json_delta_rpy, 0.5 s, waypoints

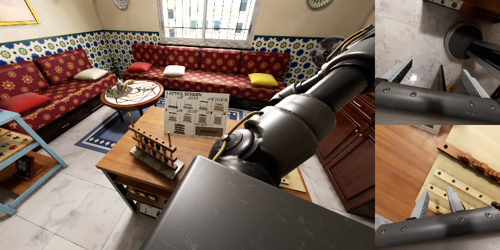R 51 -629 911, 19 -13 -97, -58 -82 0, 40. L 376 87 1078, 0 0 -100, -97 -22 0, 110. Base. Head -62 40. Camera 91 -75 1442, 36 -68 -64, -88 -47 0

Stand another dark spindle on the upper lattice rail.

{"right": {"position": {"x": -97.1, "y": -2.2, "z": -32.4}, "rotation": {"roll": -1.1, "pitch": -1.6, "yaw": -4.8}}, "left": {"position": {"x": 0.0, "y": 0.2, "z": 0.0}}, "base": {"forward": 0.1, "left": 0.0, "turn_left": 0.0}, "head": {"pan": 0.1, "tilt": 0.0}}
